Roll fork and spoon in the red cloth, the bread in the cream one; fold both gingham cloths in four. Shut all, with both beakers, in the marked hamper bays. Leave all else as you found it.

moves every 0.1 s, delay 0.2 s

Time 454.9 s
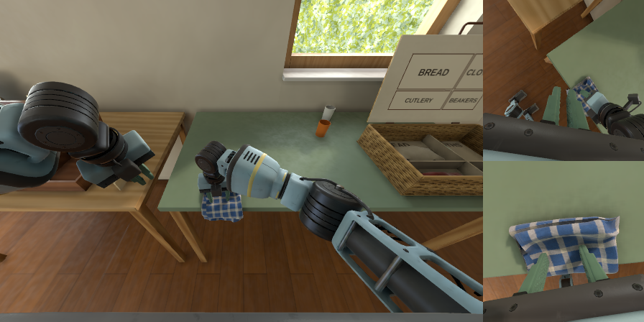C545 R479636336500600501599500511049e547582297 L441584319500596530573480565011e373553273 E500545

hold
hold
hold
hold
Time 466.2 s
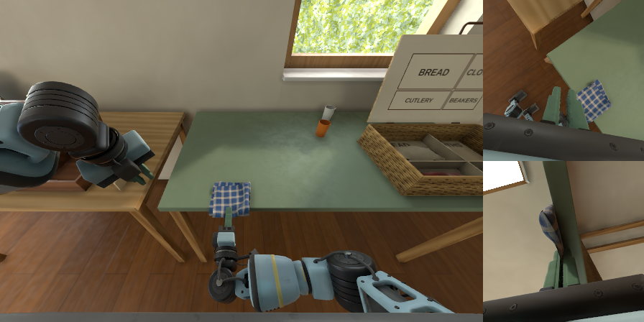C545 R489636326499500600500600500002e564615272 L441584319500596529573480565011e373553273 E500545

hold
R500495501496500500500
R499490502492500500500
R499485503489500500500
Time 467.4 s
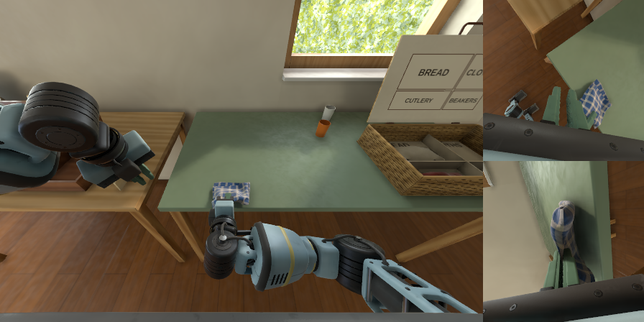C545 R489621332499542591500591458002e566609279 L441584319500596529573480565011e373553273 E500545

R501480511484500500500
R502478512485500500500
R503477513485500500500
R504477513484500500500
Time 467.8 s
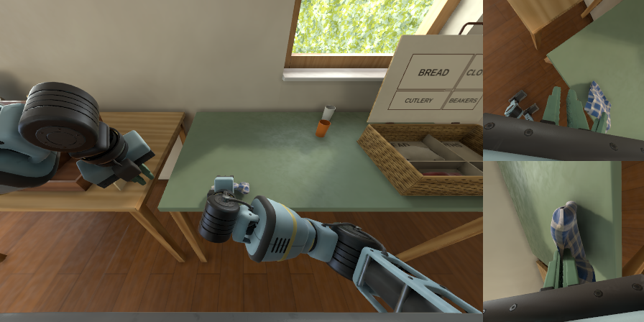C545 R489613336499559581501581441002e563605284 L441584319500596529573480565011e373553273 E500545

R505477513485500500500
R507477512487500500500
R511477511489501500500
R519478509492501500500
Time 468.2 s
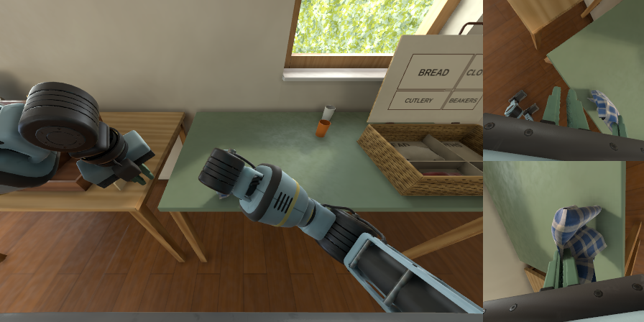C545 R491602342499578563501563422002e558597290 L441584319500596529573480565011e373553273 E500545

R526479507
R529479506498500500500
R529480506e521488508
R529480506499500499500e527481510
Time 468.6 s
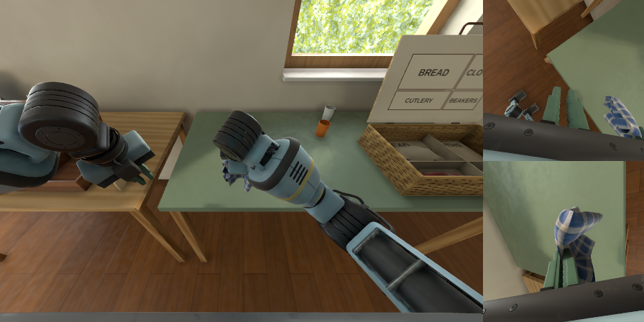C545 R500593346499583555500555417002e560591294 L441584319500596529573480565011e373553273 E500545

R529479506498500500500e530477510
R529481505498500500500e529479507
R531484504e530483504
R533488502499500500500e535484501
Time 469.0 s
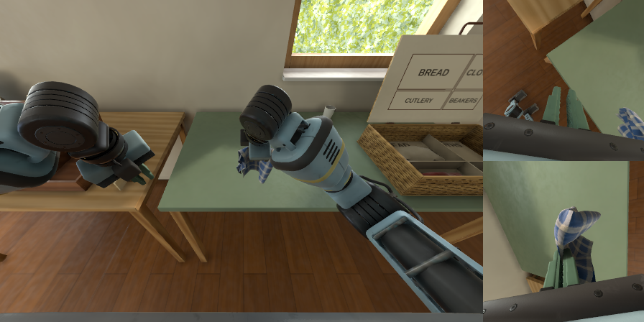C545 R512584348499585553501553415002e570584297 L441584319500596530573480565011e373553273 E500545

R534491501e540482498
R535493500e542479495
R535493500e542478492
R535493499e541477490
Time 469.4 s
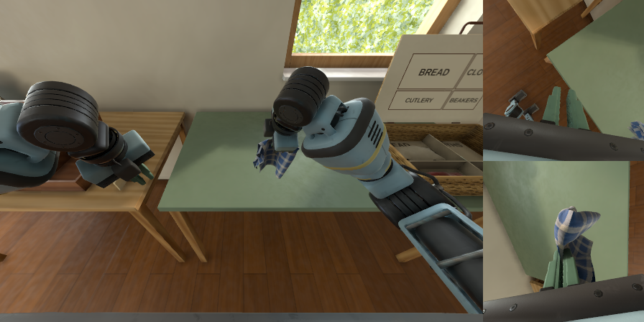C545 R526579349500585553501553415002e585576298 L441584319500596530573480565011e373553273 E500545

R534493499e539477488
R529494500e532480488
R522495500e523483490
R511497500e513490494
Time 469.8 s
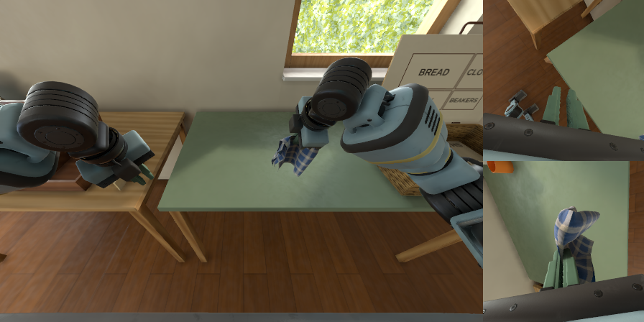C545 R541576349500585553501553415002e603566294 L441584319500596529573480565011e373553273 E500545

R503499500
hold
hold
hold
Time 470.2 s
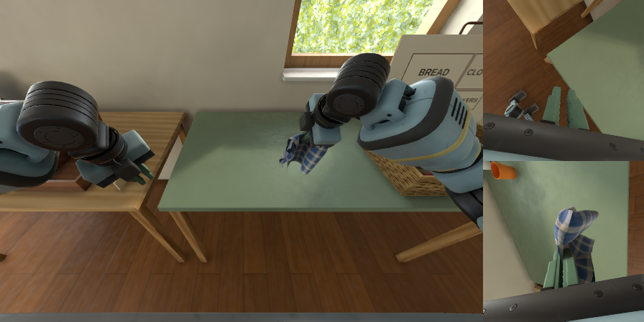C545 R546575349500585553501553415002e609562291 L441584319500596530573480565011e373553273 E500545

hold
hold
hold
hold
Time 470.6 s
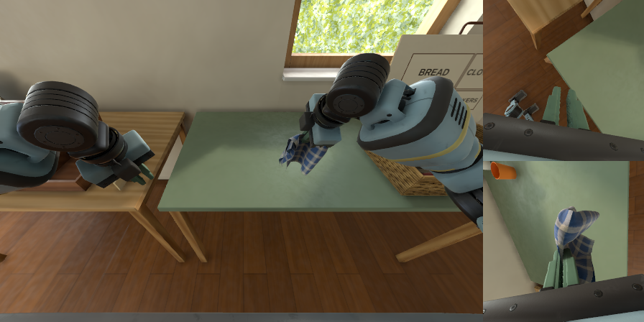C545 R545575349500585552501552415002e609562291 L441584319500596529573480565011e373553273 E500545

hold
hold
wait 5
E493499
E471493
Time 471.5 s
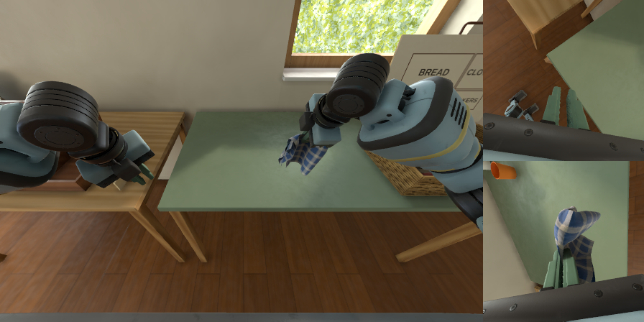C545 R545575349500585552501552415002e609562291 L441584319500596529573480565011e373553273 E500545

E439486
E406478
E383472
E377470
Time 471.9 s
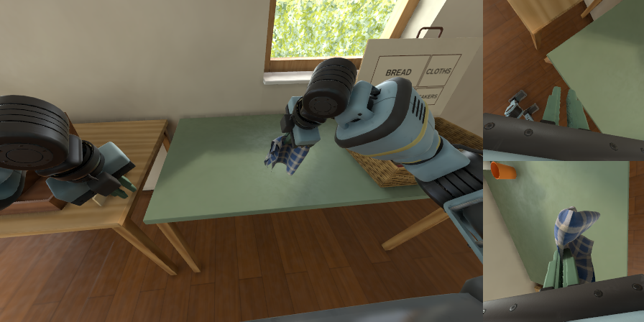C543 R528576354492585552513552416002e600562306 L429585309496596529563480575011e368554254 E492543

E391474
E420481
hold
hold
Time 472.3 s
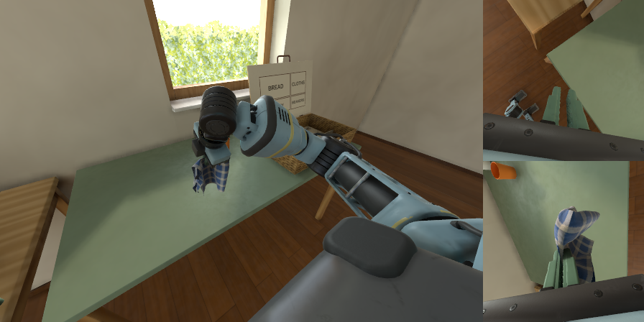C537 R473577353470585543548552430002e559564341 L404586269483596524524480595011e373556194 E466537

hold
hold
hold
hold
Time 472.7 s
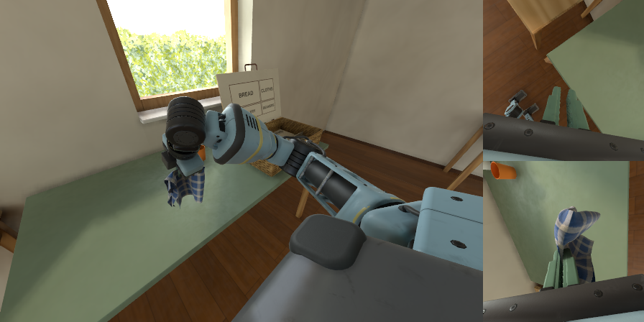C534 R455578347464585538559552438002e541565348 L399587253480596521509480598011e380556174 E457534

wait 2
B500499500
B501497500
B501495500
B501493500
B501491500
B502490500
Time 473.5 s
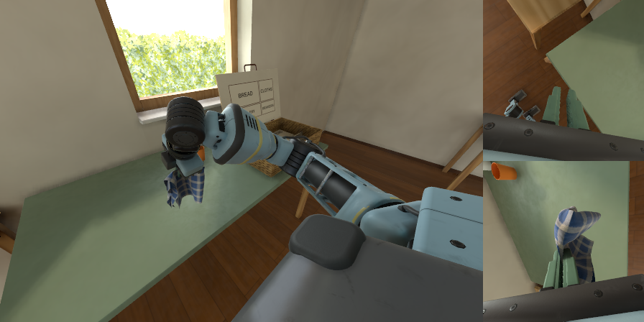C534 R455578347464585538559552438002e541565348 L399587253480596521509480598011e380556174 E457534

B502489500
B502487500
B502485500
B503483500
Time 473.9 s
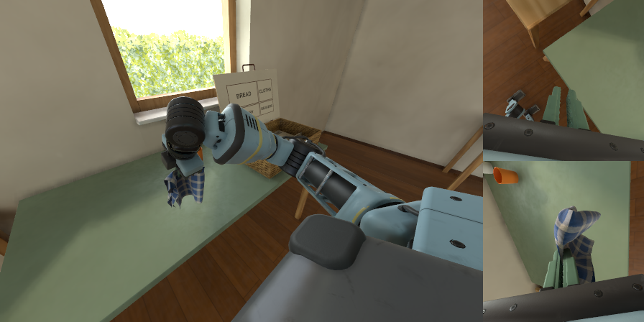C534 R455578347464585538559552438002e541565348 L399587253480596521509480598011e380556174 E457534

B503482500
B503480500
B503479500
B504477501
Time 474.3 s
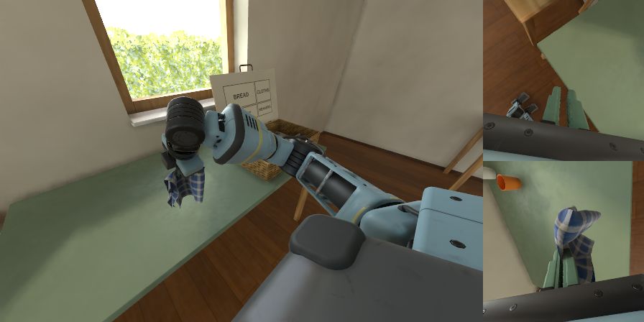C534 R455578347464585538559553438002e541565349 L399587253480596521509480598011e381556175 E457534

B504476501
B504475500
B504473500
B505471500
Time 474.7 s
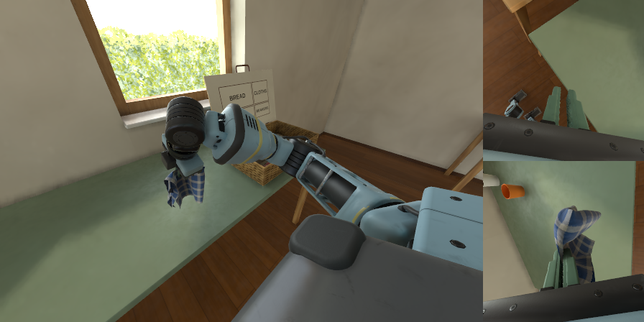C534 R455578347464585538559552438002e541565348 L399587253480596521509480598011e380556174 E457534

B505470500
B505470500
B505469500
B505467500
